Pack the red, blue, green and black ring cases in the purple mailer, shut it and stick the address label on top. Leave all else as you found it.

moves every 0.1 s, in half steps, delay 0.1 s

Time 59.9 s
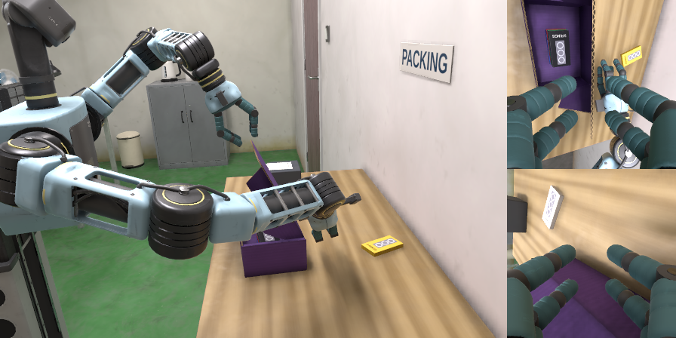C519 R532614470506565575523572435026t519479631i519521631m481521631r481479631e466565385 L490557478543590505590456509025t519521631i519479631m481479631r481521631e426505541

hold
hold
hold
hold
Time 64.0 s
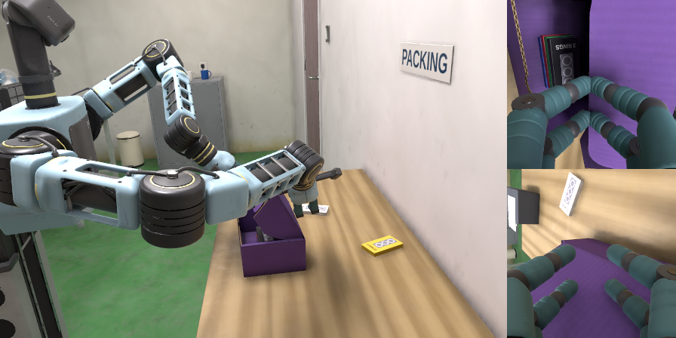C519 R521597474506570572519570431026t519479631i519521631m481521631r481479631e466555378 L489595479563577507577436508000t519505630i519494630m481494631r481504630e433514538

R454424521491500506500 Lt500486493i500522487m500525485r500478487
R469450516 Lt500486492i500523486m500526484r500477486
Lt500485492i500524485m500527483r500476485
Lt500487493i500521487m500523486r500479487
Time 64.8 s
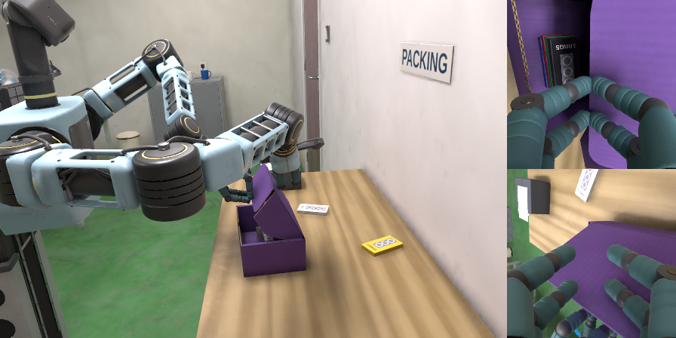C519 R512583478504573568516566427026t519479631i519521631m481521631r481479631e466546378 L489595479563577507577436508000t519506630i519494630m481493631r481505630e433514538

R490504500 L498506500500502500500t500486493i500521487m500524486r500479487
R480508501 L494512501500502498500t500479488i500531478m500533476r500470478
R473514498 L488520501t500501502i500500502m500502501r500501502
R467518498m500501500 L482528500499502496500t500501502
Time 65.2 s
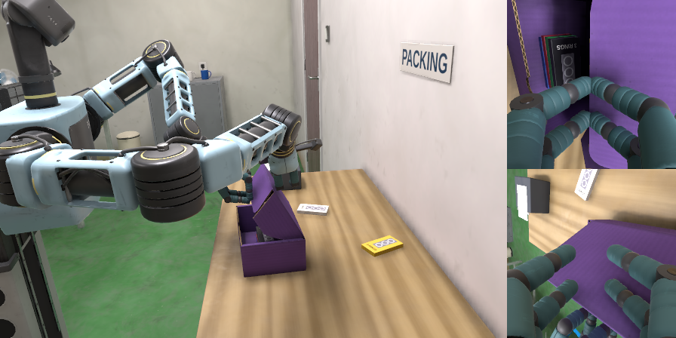C519 R511584478504573568517566427026t519479631i519521631m481521631r481479631e466546377 L488596479564577506577436507000t519504629i519494629m481494630r481504629e433514538

R465522498 L479532499499500496500t500500502
R463524498 L479534499501500496500t500495497i500510495m500511494r500492496
R465528498 L481534498501500496500t500485491i500525485m500527484r500477486
R467528498 L483534498501500496500t500477485i500536474m500537473r500466475
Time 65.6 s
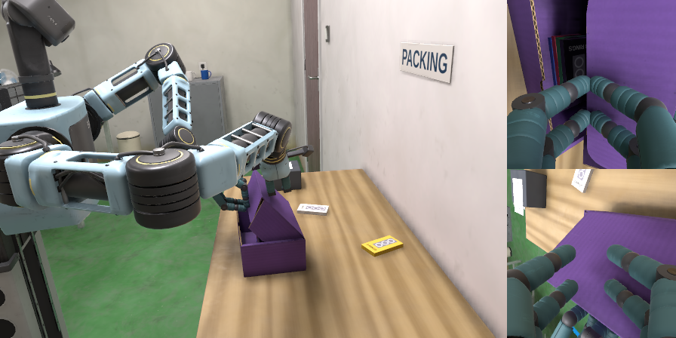C519 R506587477504573568517566427026t519479631i519521631m481520631r481479631e465547374 L485601479565576506575435507000t519505630i519493631m481493631r481504630e435516537

R469530499 L483534498499500496500i500535474m500537472r500467475
R471532499m500503501 L485532499e511516487
R473534500 L485532499
R475536500 L480528501
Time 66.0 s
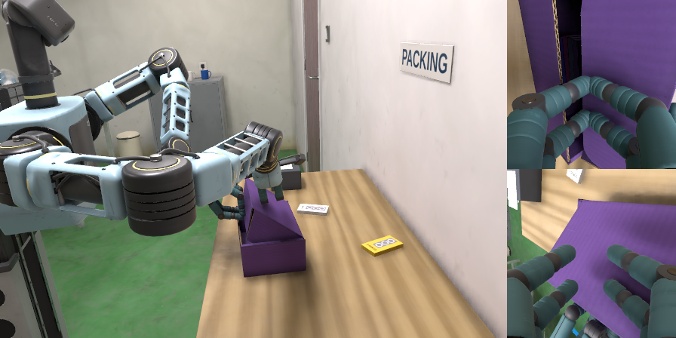C519 R501592477504573568517566427026t519479631i519521631m481519630r481479631e464548372 L483607478566574506574433507000t519503629i519494630m481494631r481503629e437519536

R477536499m500504501 L459514499
R480536501 L435498505500500502500
R482538500m500506502 L424480536499500515500e471472542
R484538502 L426468571498500525500i500535474e443456583
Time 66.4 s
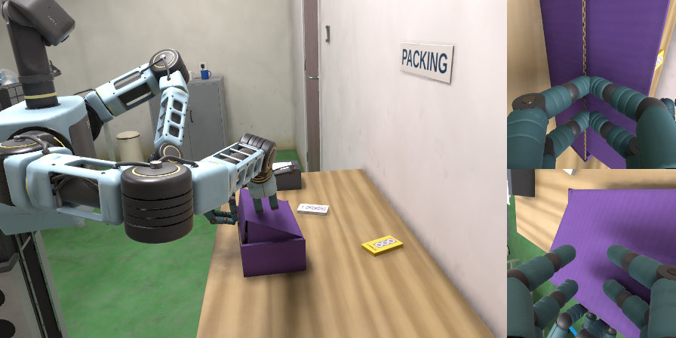C519 R498597476504573568516566427026t519479631i519521631m481519630r481479631e463550371 L476609478566575506574434507000t519503629i519494630m481494631r481503629e438521535

R486540501m500507502 L441462592498500533500
R490540502 L455464590498500533500
R492538502 L472474564497500523500
R496536499m500506501
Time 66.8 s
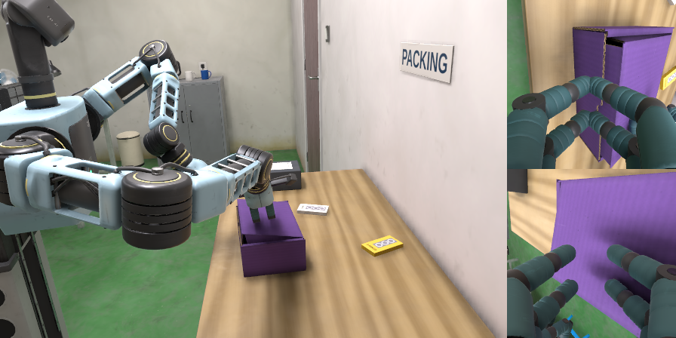C519 R496604476503573568516566427026t519479631i519521631m481521631r481479631e463552370 L467604492553584505584446508000t519503629i519494630m481494631r481503629e428514549

R498532499 L493494514499500506500t500481488i500532477m500533475r500471478
R500530498 Lt500487493i500524485m500525484r500479486
R498522500 L498498500t500494497i500514492m500516491r500488493
R498512500 Lt500500499i500504497m500506496r500498498
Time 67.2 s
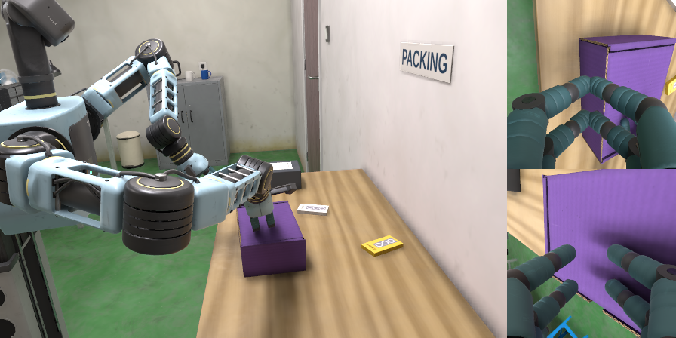C519 R496609476503573568516566427026t519479631i519521631m481520630r481479631e463555371 L466602495550586505586450508000t519504629i519494630m481494631r481504630e424513554

Rm500507502 Lt500502500i500501499m500503498r500500499
Rm500508503 Lm500503498
Rm500509503 Li500502499r500499499
Rm500510503
Rm500511504
Rm500512504
Rm500513504 Lt500499500
L500500502i500503499
Rm500514503
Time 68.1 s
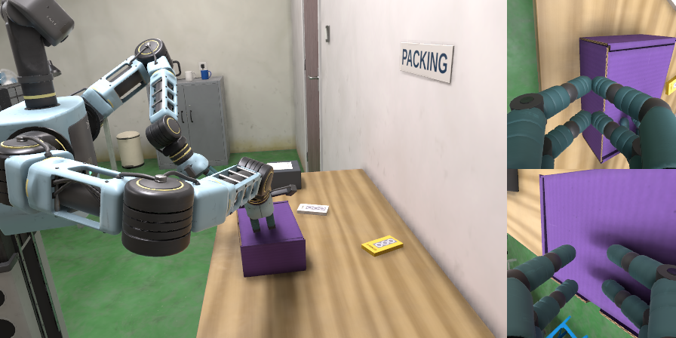C519 R496609476503574568516566427026t519479631i519521631m481518630r481479631e462555371 L466602494550587505586450508000t519507630i519493630m481493630r481507630e424513554

Rm500515503 Lt500498500
L499500502
Rm500516503 Lt500500501i500501501m500499501r500502501
Rm500517503
Lt500499500
R497492503t500488500i500512500m500531501r500488500e502488501 L506500515t500515500i500486500m500485500r500515501
R499464502t500483500i500517500m500540499r500483500 L515502538500500498500t500518500i500483500m500483500r500517501
R498438492491500498500m500542497 L525506572499502496500t500514500e459540571
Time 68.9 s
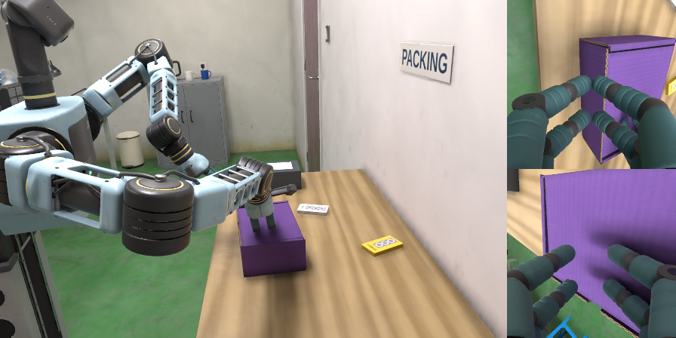C519 R496609476503573568516566427032t519476631i519524631m481520631r481477631e463555371 L466603495550587505586450508003t519510631i519490632m481489632r481511631e423513555

R499420471475500498500m500538495 L533510607500504492500r500506500e429578611
R500420440454498498500m500525494 L535514633500504490500m500498500e401612630
R501426405436496500500m500494501 L533516650501504487500e377628623
R502436376424494501500m500480503 L529518662503504487500i500500499e363624600
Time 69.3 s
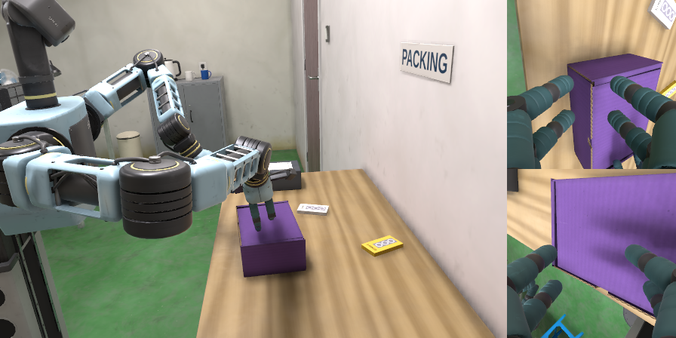C519 R496599472504580560517558421059t519462631i519537631m481561628r481463631e463547370 L472604509553585503585447507031t519524631i519476632m481476631r481524631e414523569

R502442358418494503500m500478503 L528520664503504485500e357602574
R502448360420494502500 L526520664503502485500t500499500i500501500m500501500r500499500e369582547
R502456376431494504500 L526520662503502485500i500501500e384558529
R501468409447496502500 L524520663503502485500e403542516
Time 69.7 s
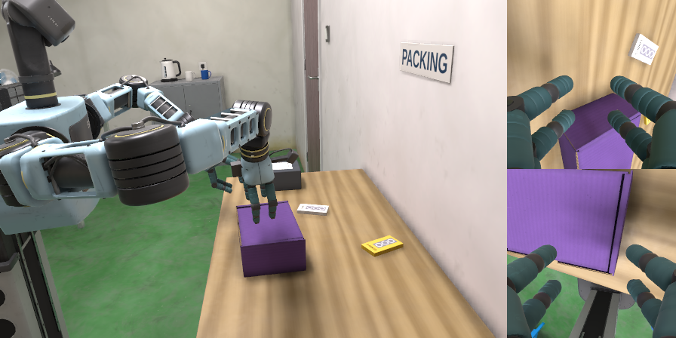C519 R497590452502597523519522404060t519462631i519538631m481541631r481462631e462536370 L478607534559581501581442504031t519524631i519476631m481476631r481524631e392540584

R502480446 L524520663503504485500
L525520660503504485500
L525522660503504487500
L529522658501504487500
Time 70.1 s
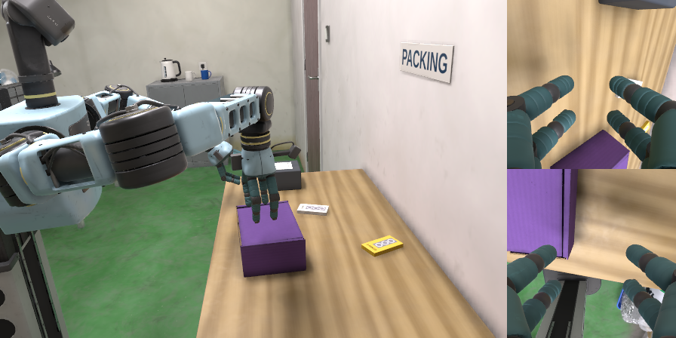C519 R497587440500600501521501402060t519462631i519538631m481539631r481462631e461531371 L482610559564577500576436502030t519523631i519477631m481477631r481523631e378546586

L532524655502502489500
L535522642502502491500
L534518619
L528512586
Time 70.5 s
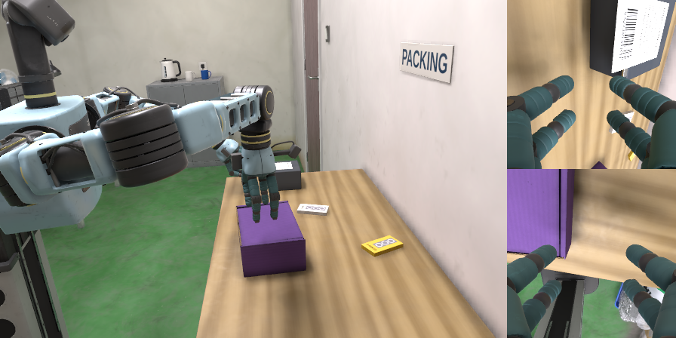C519 R497586440500600500521500402060t519462631i519538631m481539631r481462631e461531371 L487615584568573499573432501030t519523631i519477631m481477631r481523631e378547586

L517504547
L508500519
hold
hold
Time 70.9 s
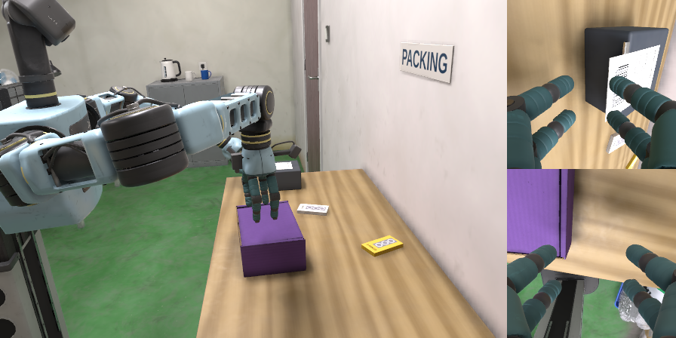C519 R497586440500600500521500402060t519462631i519538631m481539631r481462631e461531371 L491616595569572499572431500030t519523631i519477631m481477631r481523631e382547585

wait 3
R497500497
L499498494
R499500494
L499498494
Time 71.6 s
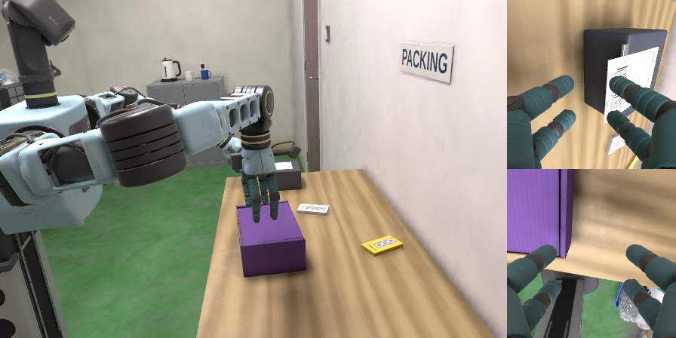C519 R497586440500600500521500402060t519462631i519538631m481539631r481462631e461531371 L491616595569572499572431500030t519523631i519477631m481477631r481523631e383547585

R499500496
hold
hold
L516498498
L533500499
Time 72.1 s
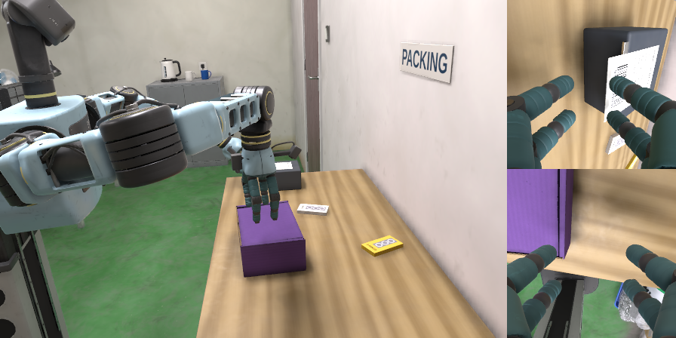C519 R497587439500600500521500402060t519462631i519538631m481539631r481462631e461531371 L491616595569572499572431500030t519523631i519477631m481477631r481523631e383547585

L543500498
L543500498
L530498497
hold
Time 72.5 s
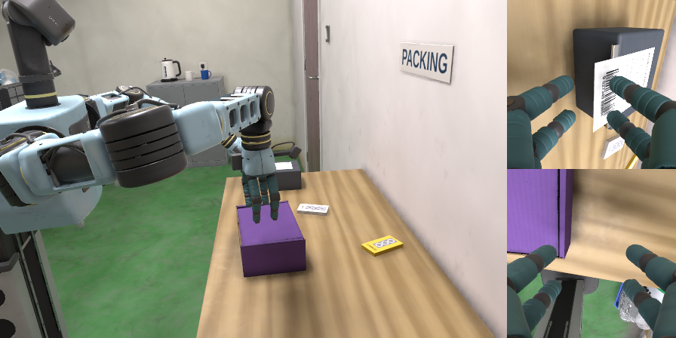C519 R497587439500600500521500402060t519462631i519538631m481539631r481462631e461531371 L497617595569572499572431500030t519523631i519477631m481477631r481523631e389547585

L503498497
hold
hold
hold
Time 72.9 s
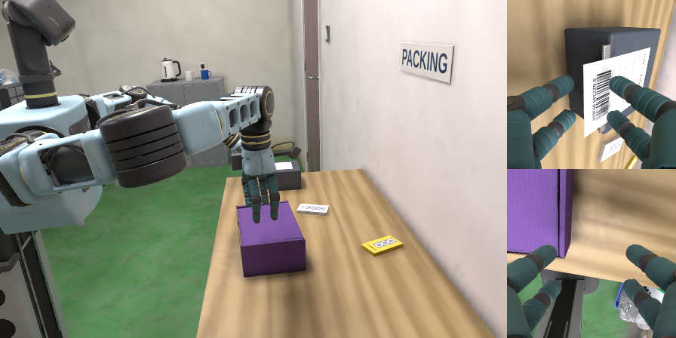C519 R497587439500600500521500402060t519462631i519538631m481539631r481462631e461531371 L499617595569572499572431500030t519523631i519477631m481477631r481523631e391547584

hold
hold
L498498499
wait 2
L500496500t500495500i500505500m500506500r500495500
L502496500
Lt500495500i500505500m500506500r500495500
L501498498t500495500i500505500m500506500r500495500
Lt500495500i500505500m500506500r500495500
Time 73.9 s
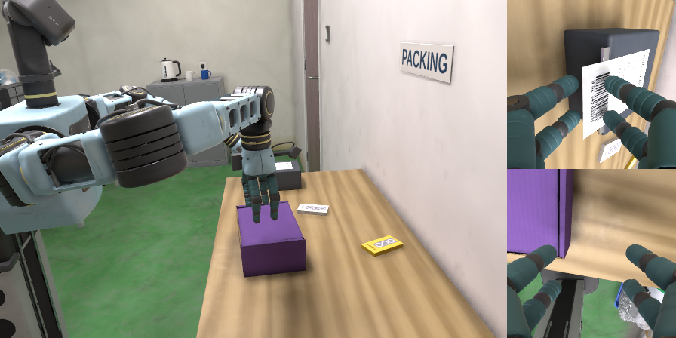C519 R497587439500600500521500402060t519462631i519538631m481539631r481462631e461531371 L500617595569572499572431500020t519518631i519481631m481482631r481519631e391547584

Lt500495500i500505500m500506500r500495500
Lt500495500i500505500m500506500r500495500
Lt500495500i500505500m500506500r500495500
Lt500494500i500505500m500506500r500495500
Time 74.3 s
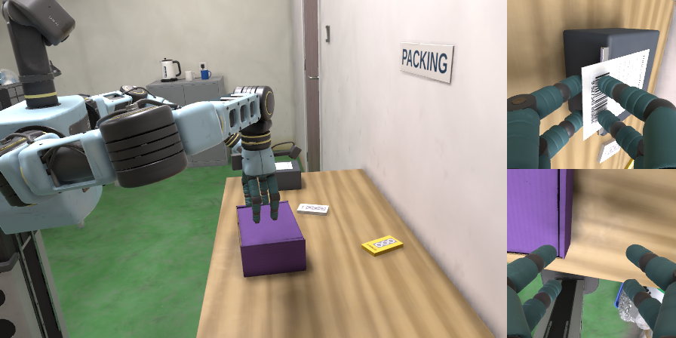C519 R497587439500600500521500402060t519462631i519538631m481539631r481462631e461531371 L500617595569572499572431500009t519512631i519487631m481489632r481513631e391547584

Lt500500499i500505500m500501499r500499500
Lt500496498i500504498m500506497r500495498
L499496496t500491496i500511495m500513494r500488495
L499472496t500486494i500516491m500519490r500481490
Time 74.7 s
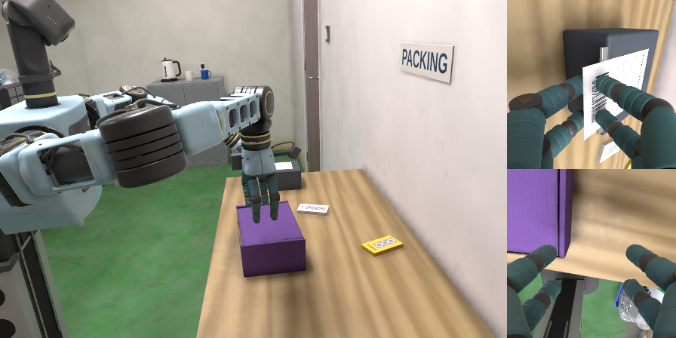C519 R497587439500600500521500402060t519462631i519538631m481539631r481462631e461531371 L500616595569572500572430500004t519511631i519491631m481491631r481512632e391547584

L497446497t500486494i500516492m500519491r500480490
L497424497i500512494m500515493
L493406497i500510495m500512494r500481490
R495498497500500500500 L495398497i500510495m500510495r500481490
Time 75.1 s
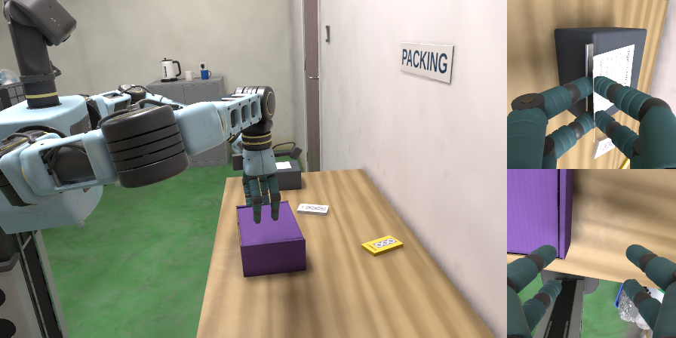C519 R497587440500600500521500402060t519462631i519538631m481539631r481462631e461531371 L500611595569572500572431500000t519507630i519496629m481498629r481509631e389546585

L497400497
L502408489500510502500
L500422473501524506500
L500444430502544508500e516482496
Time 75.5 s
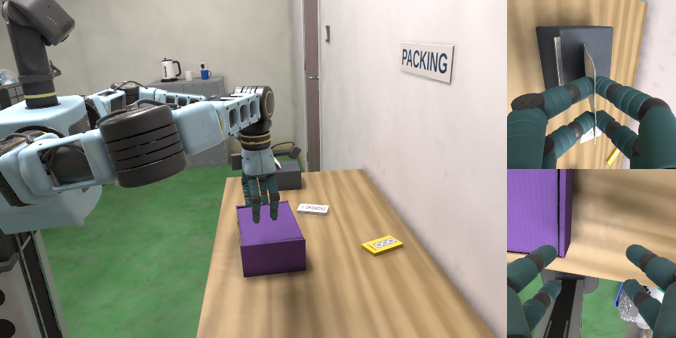C519 R497587439500600500521500402060t519462631i519538631m481539631r481462631e461531371 L500595595569572499572431499000t519507630i519496629m481498629r481509631e386543585

L501466383502560510500e523482495
L501484348502566510500e531482493
L503492327501568506500
L501498321499566504500
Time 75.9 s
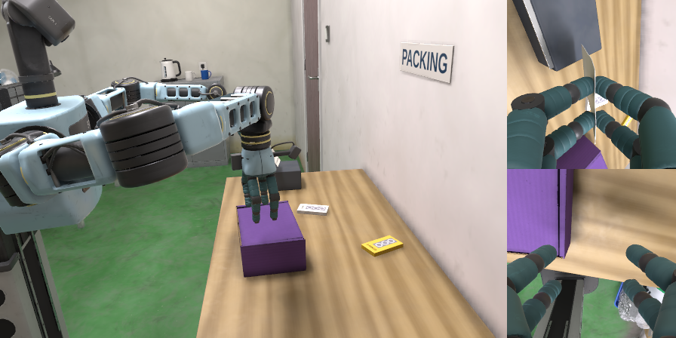C519 R497587439500600500521500402060t519462631i519538631m481539631r481462631e461531371 L500588580563576482572434478000t519507630i519496628m481498629r481509631e389541584

L501500319497566503500
L500500317494566499500t500489494m500510496r500480489
L500502317491566498500
L500502317488566494500
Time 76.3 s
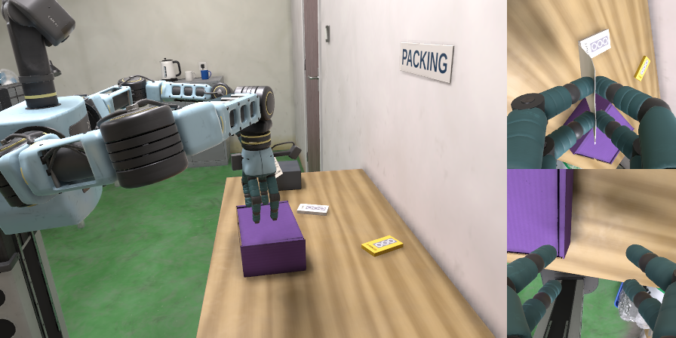C519 R497587439500600500521500402060t519462631i519538631m481539631r481462631e461531371 L500588552551577461562436454000t519507630i519496628m481497629r481509631e396540583

L502504317486566493500e583506466
L502506317484566491500
L503508319481566490500
L501508319479564489500
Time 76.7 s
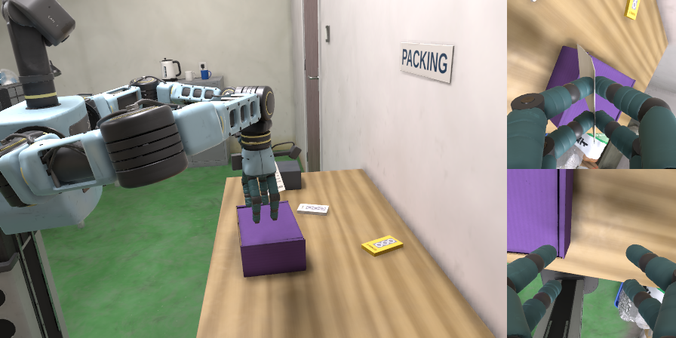C519 R497587439500600500521500402060t519462631i519538631m481539631r481462631e461531371 L500588523535572441540431440000t519507630i519496628m481497629r481508631e408540578

L502508323475560489500t500489494i500509496m500511495
L500504342475554489500
L500502369477544489500
L498502412484528491500
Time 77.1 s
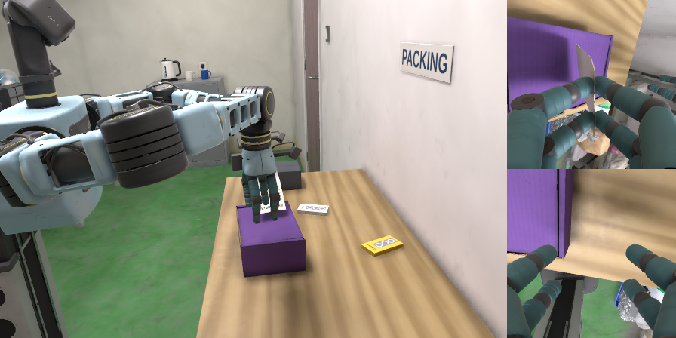C519 R497587439500600500521500402060t519462631i519538631m481539631r481462631e461531371 L500589495516563424516423439000t519507630i519496629m481497629r481508631e422546569

hold
L497500480
hold
hold
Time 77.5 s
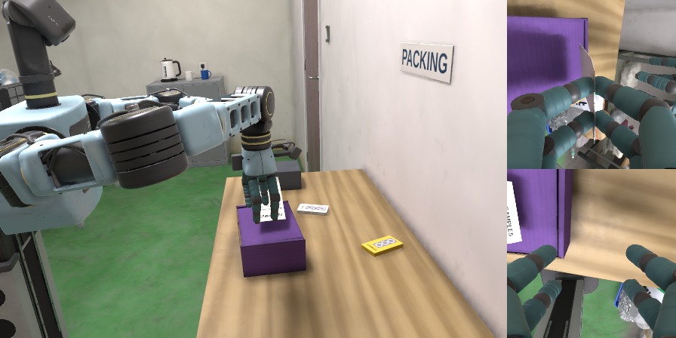C519 R497587439500600500521500402060t519462631i519538631m481539631r481462631e461531371 L500590484508557419506418443000t519507630i519496629m481497629r481508631e427550563

hold
hold
Lm500510495r500480488
L496500501
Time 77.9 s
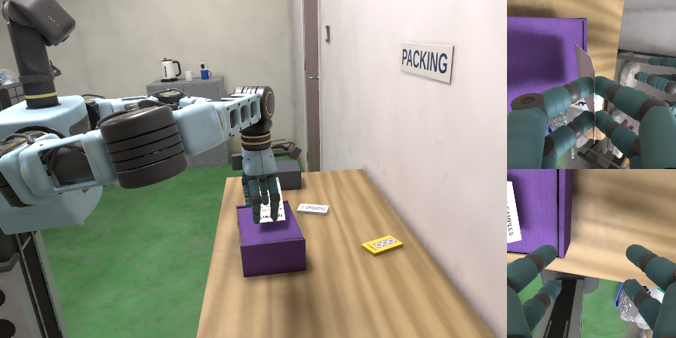C519 R497587439500600500521500402060t519462631i519538631m481539631r481462631e461531371 L500590484508557418505418443000t519507630i519496629m481497629r481508631e427550563

L497500503
hold
hold
hold
L498522500500502500500
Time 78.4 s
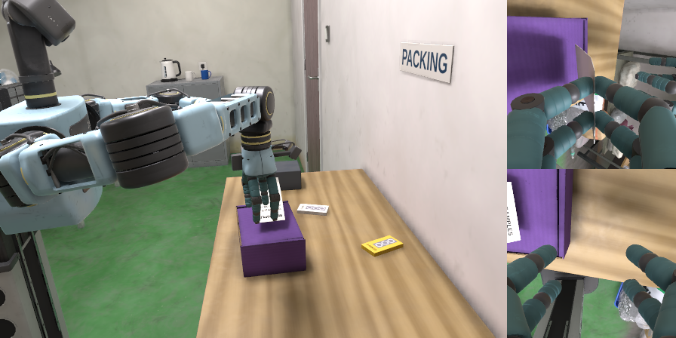C519 R497587439500600500521500402060t519462631i519538631m481539631r481462631e461531371 L500590484508557418505418443000t519507630i519496629m481497629r481508630e427550563

L499544502502502500500i500508497
L498560511506502501500e508516490
L496562519515500501500
L496560526523500503500
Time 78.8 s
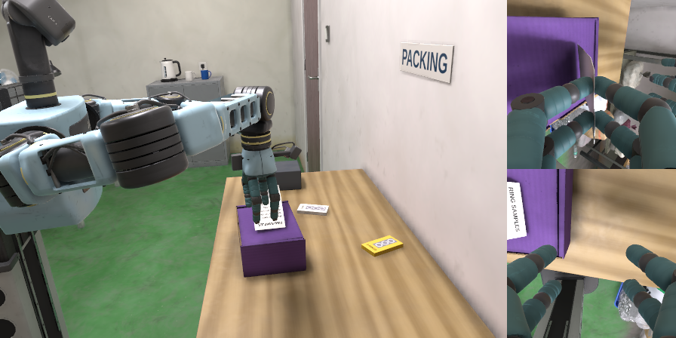C519 R497587439500600500521500402060t519462631i519538631m481539631r481462631e461531371 L500596485507559419505419442000t519507630i519495629m481497629r481508630e428552563

L494554526533500502500
L496544519540500505500
L496532511546500504500
L499520502544500504500t500489494m500509496r500479487
